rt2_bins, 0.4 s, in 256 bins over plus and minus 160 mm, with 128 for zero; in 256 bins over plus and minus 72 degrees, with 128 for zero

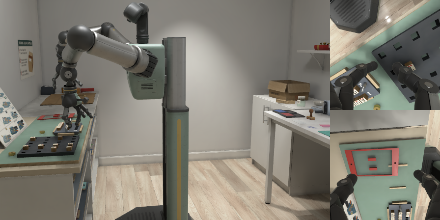R 511 -411 202, -1 0 -100, -100 -1 1, 100, tips 0 -59 145, 23 101 130, 0 58 147, -23 102 129. L 402 176 96, -3 -3 -100, 61 79 -5, 25, tips 0 22 145, 23 -102 129, 0 -21 147, -23 -101 130. Base. Camera 216 1772 454, -15 -97 -19, -99 16 0

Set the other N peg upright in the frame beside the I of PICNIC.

0 128 128 128 128 128 128 53 128 128 128 128 128 128 128 128 128 128 128 128 127 187 128 128 128 157 206 128 128 128 128 128 128 128 128 128 128 128 128 128 128 128
